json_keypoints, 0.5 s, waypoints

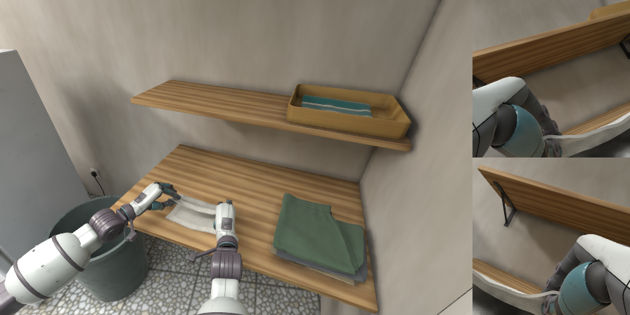R 734 -102 848, 70 34 -63, 64 8 76, 0, tips 21 47 155, 29 66 155, 6 63 155. L 733 105 850, 70 -35 -62, -63 9 -77, 0, tips 22 -45 154, 31 -64 155, 6 -61 154. Base. Camera 200 -332 1504, 78 26 -57, 33 -94 2
{"right": {"points": [649.9, -142.2, 923.7, 727.8, -102.7, 840.8, 740.6, -101.0, 856.0], "thumb": [21.4, 46.9, 154.5], "index": [29.2, 65.6, 155.4], "middle": [5.5, 62.6, 155.2]}, "left": {"points": [648.3, 147.7, 923.6, 726.4, 106.0, 842.0, 739.0, 104.2, 857.4], "thumb": [22.1, -45.4, 154.0], "index": [30.9, -63.6, 155.2], "middle": [6.0, -60.9, 154.4]}, "base": [0.0, 0.0, 0.000]}

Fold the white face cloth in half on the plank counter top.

{"right": {"points": [620.8, -142.6, 892.0, 702.7, -103.0, 813.0, 714.7, -101.4, 828.9], "thumb": [23.2, 69.1, 146.6], "index": [29.0, 51.1, 150.2], "middle": [6.3, 55.4, 151.3]}, "left": {"points": [618.8, 147.3, 890.9, 700.7, 105.6, 813.1, 712.6, 103.9, 829.1], "thumb": [23.2, -66.3, 146.5], "index": [29.2, -49.5, 149.5], "middle": [6.5, -54.8, 151.3]}}
